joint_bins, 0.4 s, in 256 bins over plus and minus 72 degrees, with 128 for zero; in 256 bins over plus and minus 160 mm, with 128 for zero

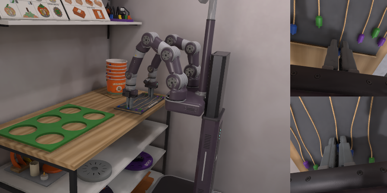R joints 9 6 58 89 0 27 82, 386 -238 21, 0 0 -100, 100 -1 0, 10. L joints -12 21 31 105 -1 23 103, 396 116 35, 1 1 -100, -100 1 -1, 10. Torso joints 693. Base. Camera -362 1661 628, 37 -88 -29, -91 -40 6

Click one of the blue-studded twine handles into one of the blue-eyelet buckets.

126 119 123 133 128 136 128 0 125 120 124 131 128 137 128 0 128 128 128 128
